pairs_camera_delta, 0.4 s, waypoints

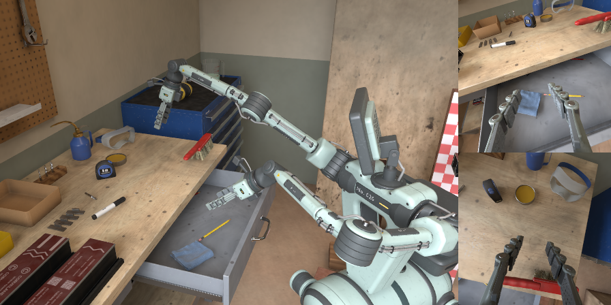R -269 -123 1603, -33 80 50, 26 -43 86, 50. L -39 151 1298, -70 40 59, 45 -40 80, 60. Camera 926, 0 -90 -44

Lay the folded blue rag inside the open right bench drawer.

done
